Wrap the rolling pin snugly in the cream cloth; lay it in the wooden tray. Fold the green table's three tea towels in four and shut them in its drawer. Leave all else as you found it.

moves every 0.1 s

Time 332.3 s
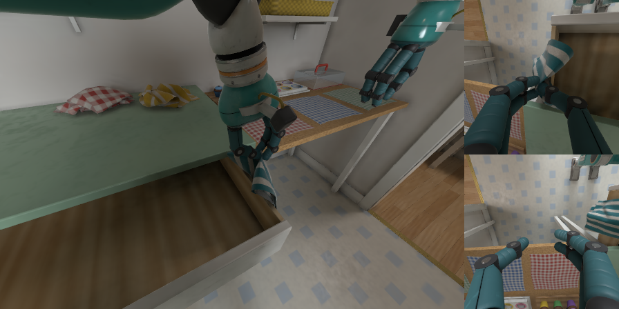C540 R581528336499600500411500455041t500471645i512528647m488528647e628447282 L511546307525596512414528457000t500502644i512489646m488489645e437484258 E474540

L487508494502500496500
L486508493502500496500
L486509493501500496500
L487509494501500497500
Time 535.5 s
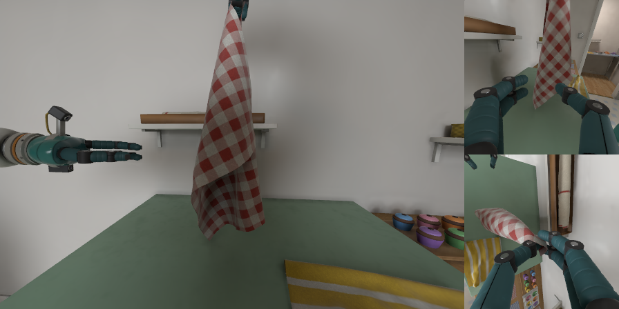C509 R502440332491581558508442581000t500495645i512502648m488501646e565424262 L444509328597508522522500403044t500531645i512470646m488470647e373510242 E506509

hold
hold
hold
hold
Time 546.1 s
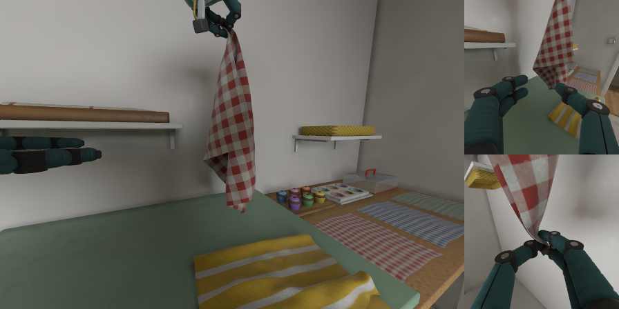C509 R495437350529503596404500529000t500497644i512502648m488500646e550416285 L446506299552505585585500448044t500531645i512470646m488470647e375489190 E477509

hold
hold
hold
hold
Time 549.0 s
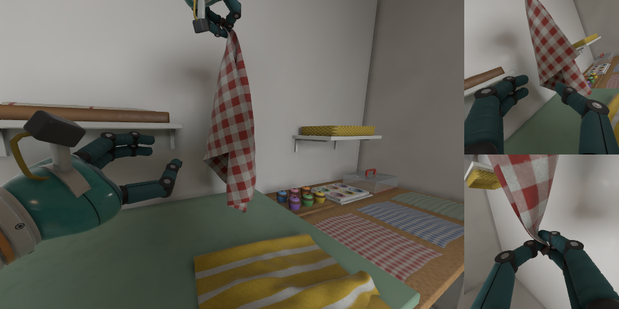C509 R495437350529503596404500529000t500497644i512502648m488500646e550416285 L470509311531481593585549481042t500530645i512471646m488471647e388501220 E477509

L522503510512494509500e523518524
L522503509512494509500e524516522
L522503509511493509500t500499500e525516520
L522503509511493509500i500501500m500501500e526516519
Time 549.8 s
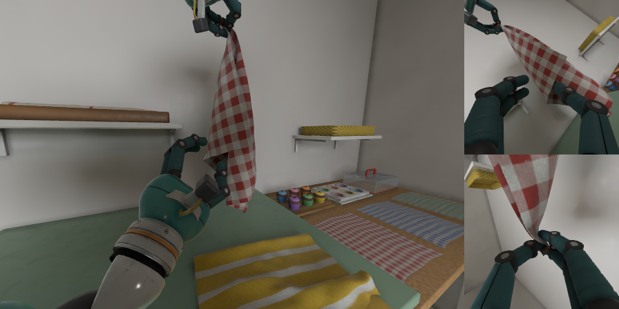C509 R495437350529503596404500529000t500497644i512502648m488500646e550416285 L489511320523456587567572519040t500529645i512472646m488472647e410515237 E477509

L522503509511494509500e528507514
L521503510511493509500e529506514
L522504510511494509500e530506513
L522504510511494509500i500501500e530506511
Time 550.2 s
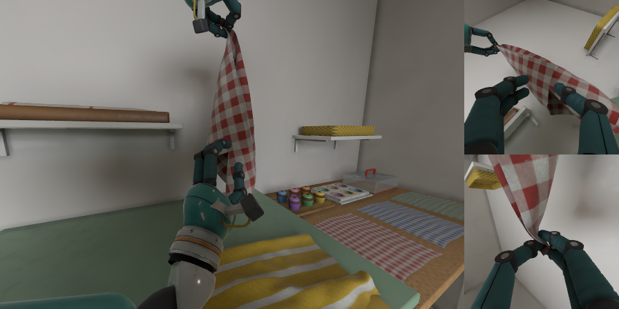C509 R495437350529503596404500529000t500497644i512502648m488500646e550416285 L498513324521445581554576537039t500528645i512472646m488472647e423519243 E477509

L520502509511494509500e529504510
L512502505506496506500
L504501502
hold
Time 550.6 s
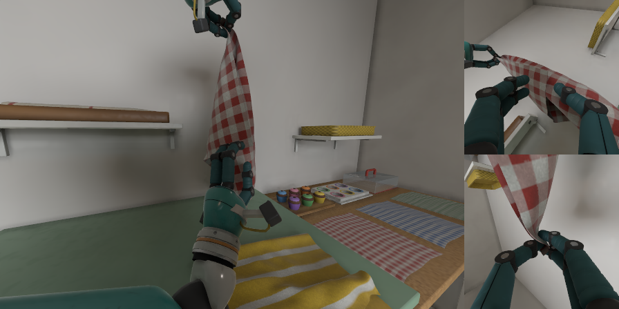C509 R495437350529503596404500529000t500497644i512502648m488500646e550416285 L503513326521441578546576545039t500528645i512473646m488473647e431520246 E477509

hold
hold
hold
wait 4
L500499500499504494500t500501500i500499500
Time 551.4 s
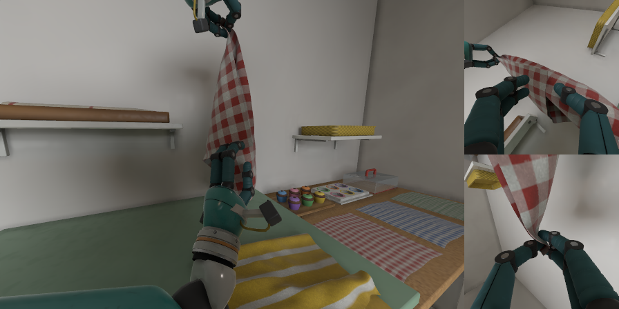C509 R495437350529503596404500529000t500497644i512502648m488500646e550416285 L503513326521441578548576545039t500528645i512473646m488473647e431520246 E477509

L501497501497508489500m500499500
L501496501496510488500
L501496501496510488500t500502500i500498500m500498500
L501497501496509488500
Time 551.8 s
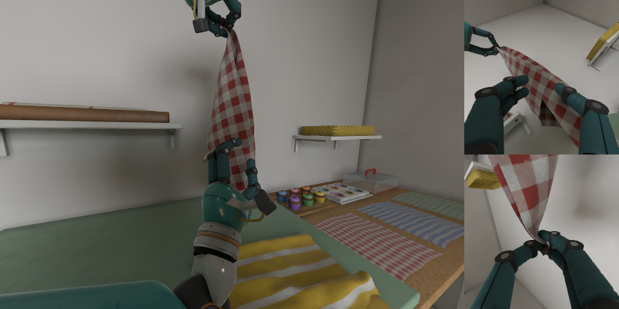C509 R495437350529503596404500529000t500497644i512502648m488500646e550416285 L503511327521441578567567532042t500530645i512471646m488471647e431520246 E477509

L502497501497509488500t500502500i500498500m500498500
L502496501497510488500
L501496502496510488500t500501500i500498500m500498500e500497502
L500496502496509488500t500501500i500499500m500499500e500497502
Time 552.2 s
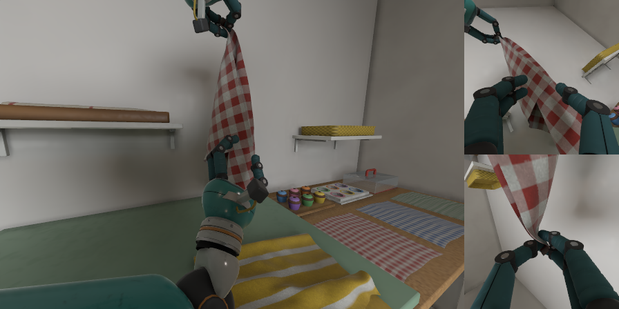C509 R495437350529503596404500529000t500497644i512502648m488500646e550416285 L504510327522441578582554518045t500531645i512470646m488470647e431520246 E477509

L501496502497508489500e501499501
R500500500 L502496504498505493500e503498502
L502494507499502497500
L503493508
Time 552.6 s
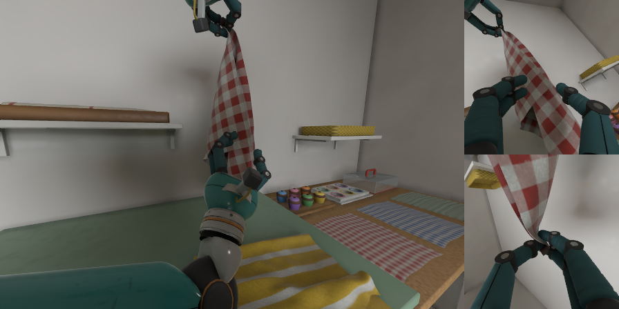C509 R495437350529503596404500529000t500497644i512502648m488500646e550416285 L504507329521440578588546512046t500532645i512469646m488469647e432519247 E477509

L503494508
L503493509
L502494509
L501496505
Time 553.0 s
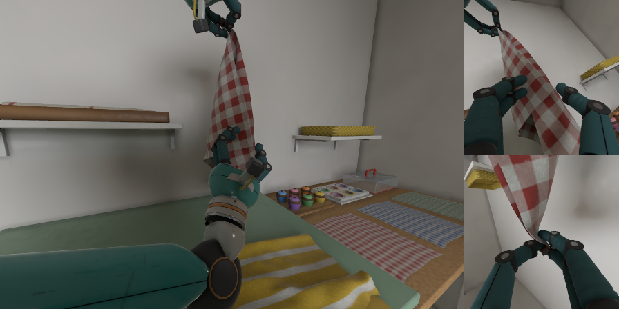C509 R495437350529503596404500529000t500497644i512502648m488500646e550416285 L505505333521440578588547512046t500532645i512469646m488469647e434517249 E477509

hold
hold
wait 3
L500501500
hold
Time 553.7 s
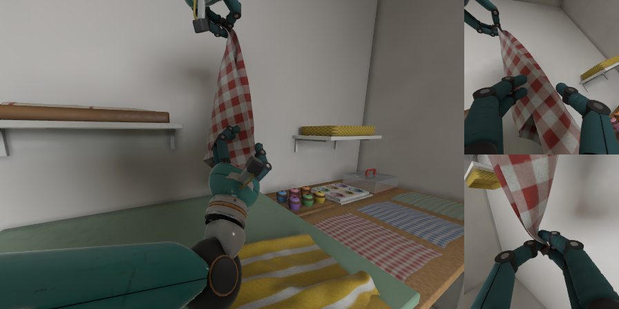C509 R495437350529503596404500529000t500497644i512502648m488500646e550416285 L505505333521441578588547512046t500532645i512469646m488469647e434517249 E477509

hold
hold
L500499503
L499498505
L499498506
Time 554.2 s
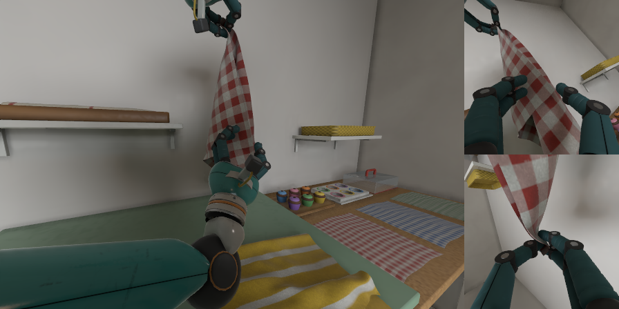C509 R495437350529503596404500529000t500497644i512502648m488500646e550416285 L505504335521441578588547512046t500532645i512469646m488469647e435517249 E477509

L499498506
hold
hold
hold
Lt500495500i500505500m500505500
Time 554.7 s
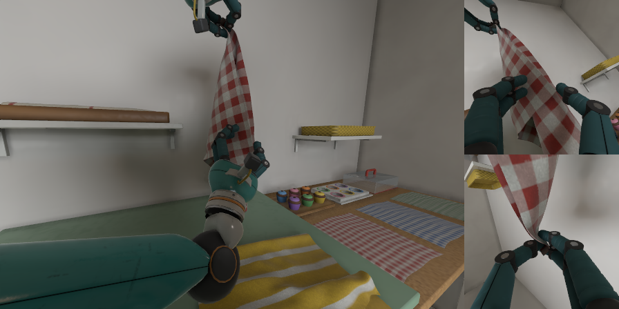C509 R495437350529503596404500529000t500497644i512502648m488500646e550416285 L505504336521441578588547512045t500532645i512469646m488469647e435516249 E477509

hold
Lt500495500m500505500
Lt500495500i500504500m500505500
Lt500495500i500504500m500505500
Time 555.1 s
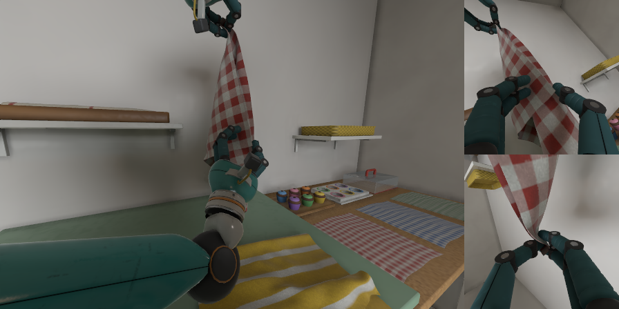C509 R495437350529503596404500529000t500497644i512502648m488500646e550416285 L505504336521441578588547512033t500525645i512475646m488476647e435516249 E477509

Lt500495500i500504500m500505500
Lt500495500i500504500m500505500
Lt500495500i500504500m500505500
Lt500495500i500504500m500505500
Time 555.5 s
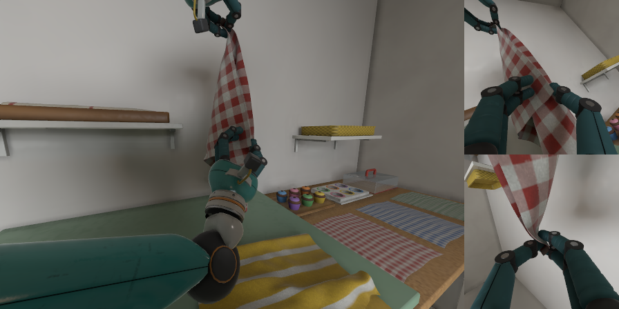C509 R495437350529503596404500529000t500497644i512502648m488500646e550416285 L505504336521441578588547512021t500519645i512480646m488482647e435516249 E477509

Lt500495500i500504500m500505500
Lt500495500i500504500m500505500
Lt500495500i500504500m500505500
Lt500495500i500504500m500505500
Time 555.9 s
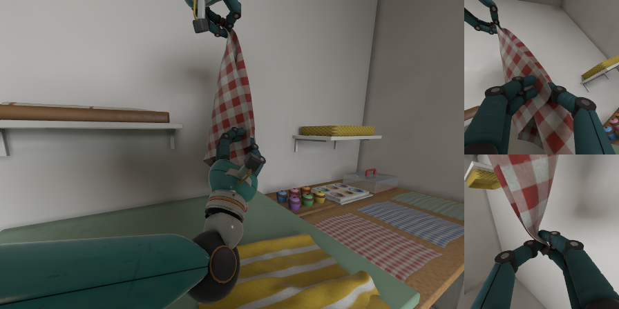C509 R495437350529503596404500529000t500497644i512502648m488500646e550416285 L505504336521441578588547512010t500513645i512484646m488487647e435516249 E477509

Lt500495500i500504500m500505500
Lt500495500i500504500m500505500
Lt500495500i500504500m500505500
Lt500495500i500504500m500505500
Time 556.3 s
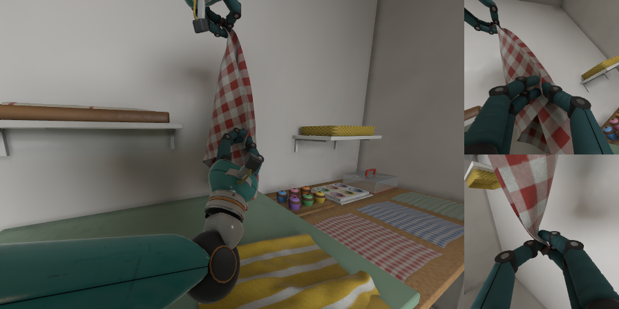C509 R495437350529503596404500529000t500497644i512502648m488500646e550416285 L505504336521441578588547512000t500507646i512489646m488493647e435516249 E477509

Lt500495500i500504500m500506500
Lt500495500i500505500m500506499
Li500505500m500507499
Lt500498499i500505500m500504498
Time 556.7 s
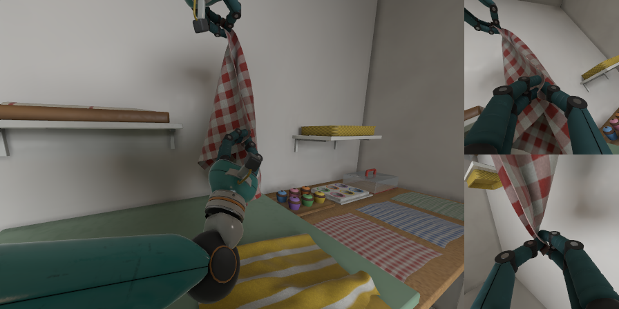C509 R495437350529503596404500529000t500497644i512502648m488500646e550416285 L505504336521441578588547512000t500506647i512492647m488493649e435516249 E477509

Li500506499
Li500507499
Lt500492497i500505498m500507497
Lt500484492i500510494m500513494
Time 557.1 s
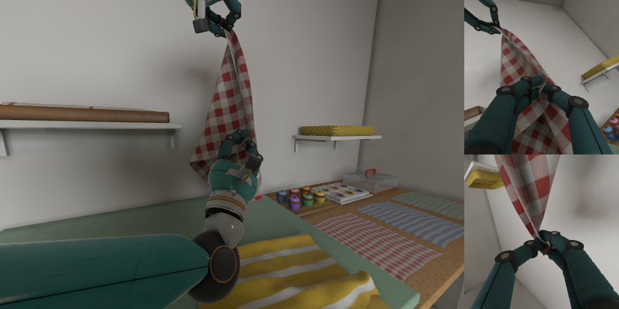C509 R495437350529503596404500529000t500497644i512503648m488500646e550416285 L505504336521441578588547512000t500507647i512494648m488494648e435516249 E477509

Lt500476487i500516491m500519491
Lt500475485i500518490m500521489
hold
Lm500520490
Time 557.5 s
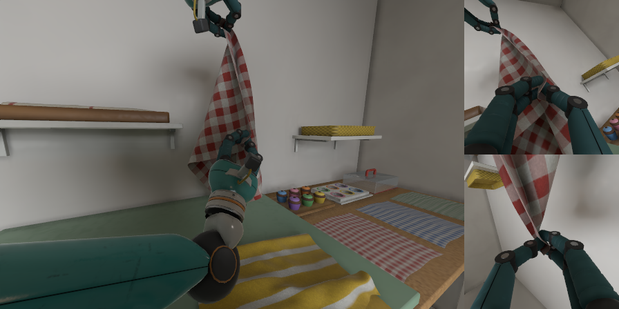C509 R495437350529503596404500529000t500497644i512503648m488500647e550416285 L505504336521441578588547512000t500505646i512495646m488495647e435516249 E477509

hold
hold
hold
hold
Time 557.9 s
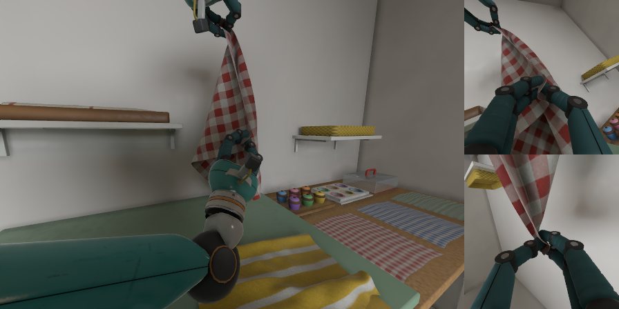C509 R495437350529503596404500529000t500497644i512503648m488501647e550416285 L505504336521441578588547512000t500505646i512495646m488495647e435516249 E477509

hold
hold
hold
hold
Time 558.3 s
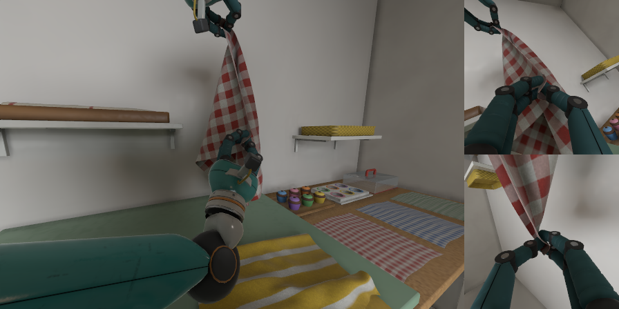C509 R495437350529503596404500529000t500497644i512503648m488501647e550416285 L505504336521441578588547512000t500505646i512495646m488495647e435516249 E477509

hold
hold
R500500500499499502500 L495496495495505502500
R499501500498499505500 L490491489490509503500
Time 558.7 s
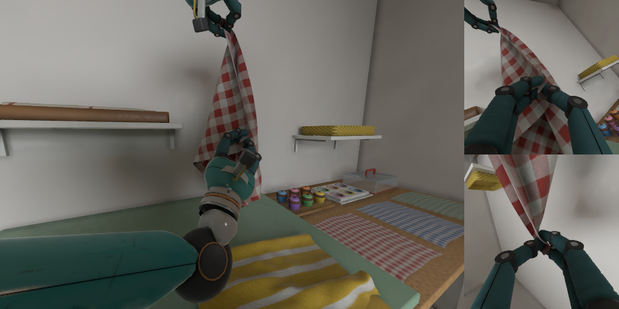C509 R495437350528504596404498528000t500497644i512503648m488500647e551416285 L504503334526445579587549505000t500505646i512495646m488495647e431515249 E477509

R498501499498498505500 L487488487488511504500e457477494
R499502499497498505500 L488489487488512504500e459473494
R500502499497498506500 L489488487489512504500e462471492
R500502500497498505500 L490489487488511504500
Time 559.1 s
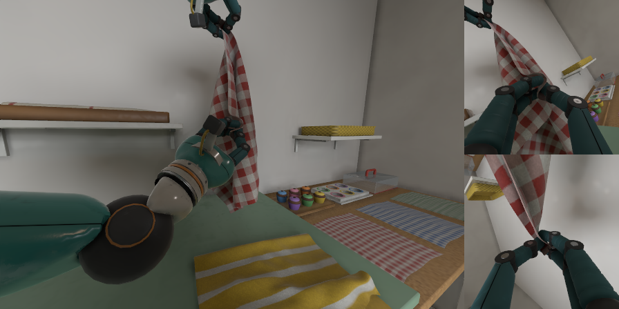C509 R495438350525510596404492526000t500497644i512503648m488501647e553416286 L500499329541459582584552484000t500504646i512495646m488495647e414504246 E477509

R499501500498498505500 L489488487488511504500
R499502500498498506500 L488489487488511503500
R499502500498498506500 L488488488488511503500
R500501499497498506500 L488487488489511504500
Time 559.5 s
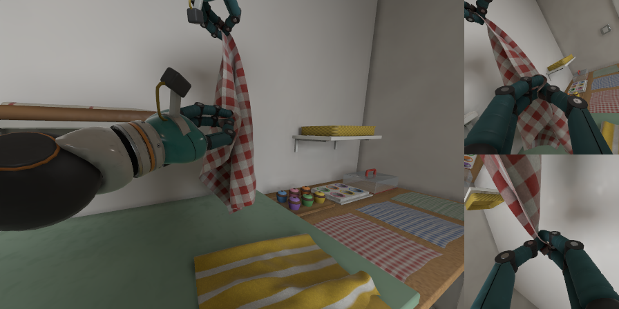C509 R494439350520516597404484523000t500497644i512503648m488500646e556417287 L495493322558479579576550458000t500504646i512495646m488495647e401491240 E477509

R500502497494498508500 L484488488490509504500
R500502495492497510500 L480487489491507504500
R500503494491497512500 L478487489491505504500
R501503494491497512500 L478487489491505504500
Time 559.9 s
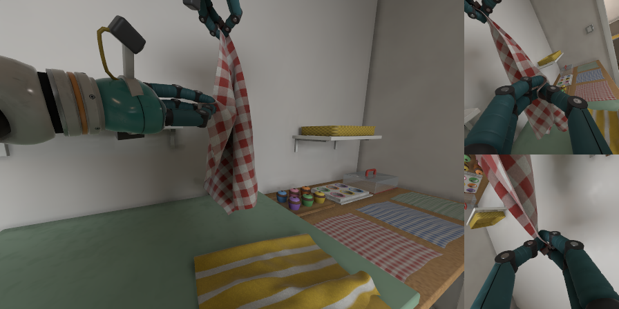C509 R494440348513530594407471522000t500497644i512503648m488500647e561417287 L487488317566493575568547444000t500504646i512495646m488495647e391477232 E477509

R501503494491496512500e516500500 L478487489491505504500
R501503494491496512500e516500500 L478487489491505505500
R501503494491497512500e517502501 L478487489491505505500
R501504495491497512500 L478488489491505504500
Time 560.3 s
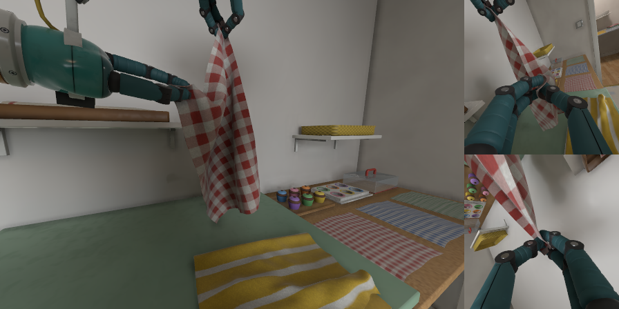C509 R494442345502544590412458522000t500497644i512503648m488500647e567417288 L477482311572508569560543433000t500504645i512495646m488495647e384467221 E477509

R501501494491496512500 L478485489491505504500
R501505494490496512500 L478488489490505504500
R501505495490497512500 L479488490491505504500
R501503495491497512500 L478488490491505504500
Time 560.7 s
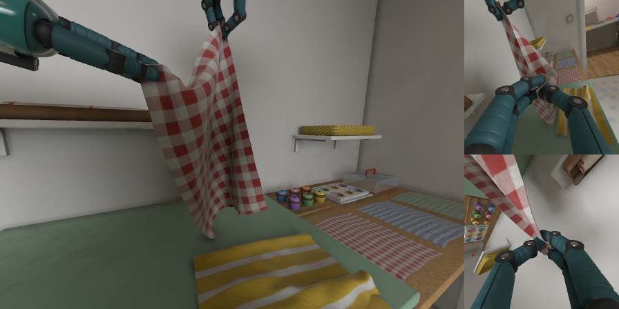C509 R494444342488556582419446524000t500496645i512503648m488500646e575420289 L468477306576521561552536423000t500504645i512495646m488495647e380463211 E477509

R501503495491496512500 L478487489491505504500
R501504494491497512500 L479487489492505505500
R500505492489501511500 L479486493493503506500e499494491
R498506490488505509500 L478486497494500506500
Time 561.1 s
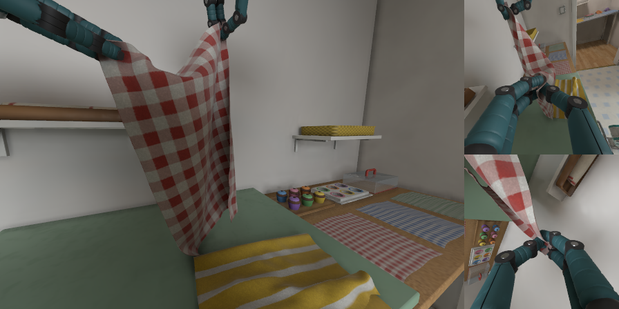C509 R494446339477564573429437533000t500496645i512503648m488500647e581423290 L459471302577533554545531416000t500504645i512495646m488496647e378461206 E477509

R497507489487507508500 L478487499495499507500
R497509489487507508500 L478488499495500508500
R498506489488507508500 L479485498495500508500
R498506489487507508500 L479485498495499507500
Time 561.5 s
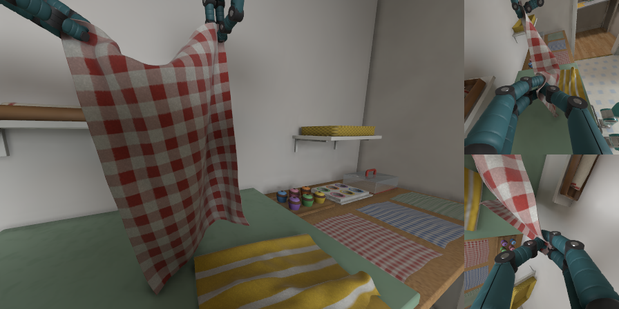C509 R493450333476575562441438552000t500496644i512503648m488500647e580424290 L449466300572546552543529414000t500504645i512495647m488496647e379455203 E477509

R497507488487507509500 L479486499496499507500
R497507489488507508500 L478487499496499507500
R498507489487506508500e501500500 L478486499495499508500
R498507488487506509500 L479486498495500508500
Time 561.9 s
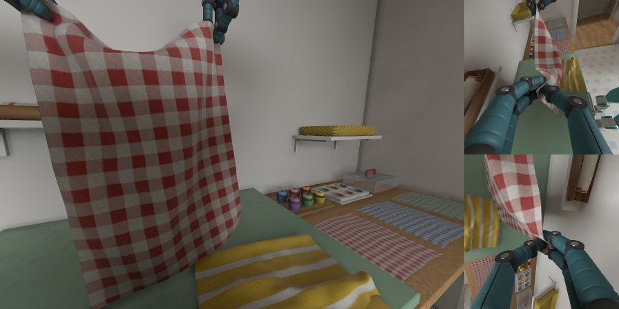C509 R492453328472582549455443569000t500496644i512503648m488500647e580424291 L439460300566557549540528413000t500504645i512495647m488496647e381450203 E477509

R498507489488507509500 L480486498495500507500
R498506490488507507500 L481486499496499507500
R499504494492504504500 L488492499497499505500
hold
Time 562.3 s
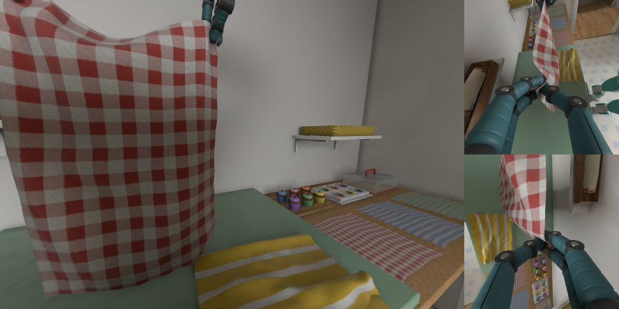C509 R491455324468586540465450579000t500496644i512503648m488500647e582425291 L433455299561564546539526412000t500504645i512495647m488496647e382446205 E477509

hold
hold
hold
hold
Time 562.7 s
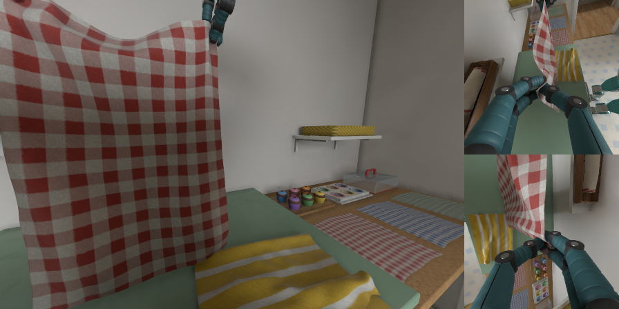C509 R491455324468586540465450579000t500496644i512503648m488500647e582425292 L433455299561564546539526412000t500504645i512495647m488496647e383446205 E477509

L500500501
hold
L500500501
hold
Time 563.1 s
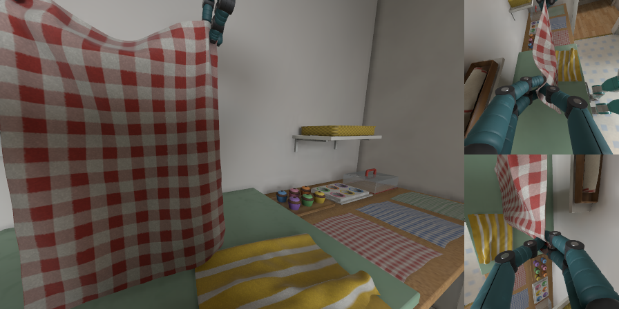C509 R491455324468586540465450579000t500496644i512503648m488500647e582425292 L433455299561564546539526412000t500504645i512495647m488496647e383446205 E477509

hold
hold
E510508
E534526
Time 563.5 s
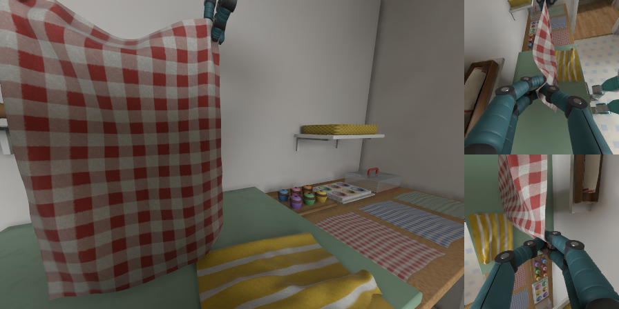C510 R494455325469586541467450580000t500496644i512503648m488500647e583425290 L435455301562564545537526411000t500504645i512495647m488496647e382446208 E478510

E563547
E580560
E577558
E553540
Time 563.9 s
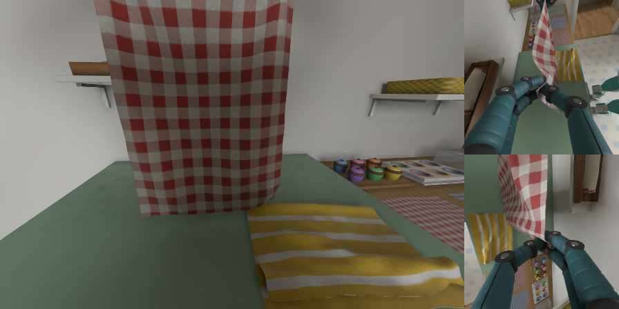C523 R525449322483586548493450586000t500496644i512503648m488500647e599419262 L461449318573564523508526404000t500504645i512495647m488496647e383440246 E496523

hold
hold
hold
hold
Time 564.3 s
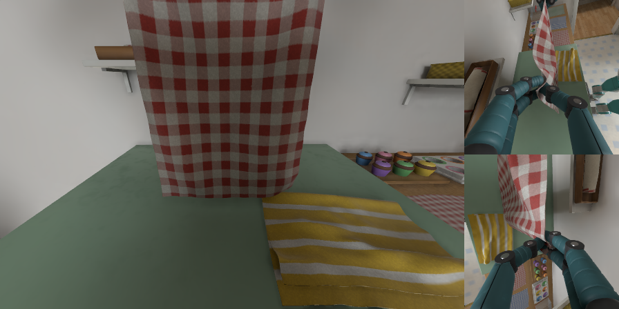C526 R530448321486586549498450587000t500496644i512503648m488500647e601418256 L467448320574564519502526404000t500504645i512495647m488496647e384439253 E500526

hold
hold
hold
hold
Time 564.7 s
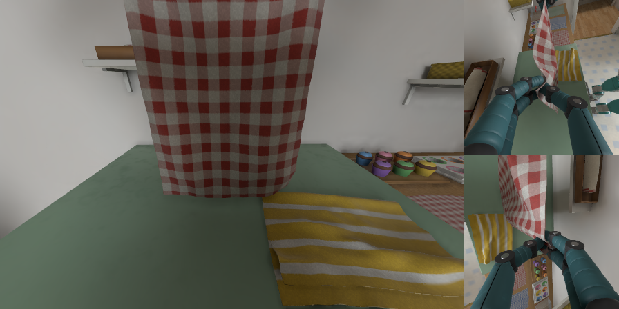C526 R530448321486586549499450587000t500496644i512503648m488500647e601418256 L467448320574564519502526404000t500504645i512495647m488496647e384439253 E500526

hold
hold
hold
hold
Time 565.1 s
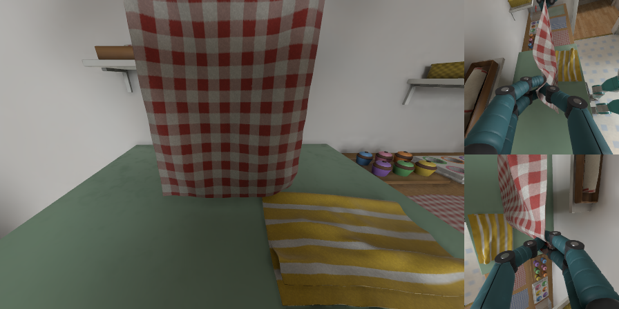C526 R530448321486586549499450587000t500496644i512503648m488500647e601418256 L467448320574564519502526404000t500504645i512495647m488496647e384439253 E500526

hold
hold
hold
hold
hold
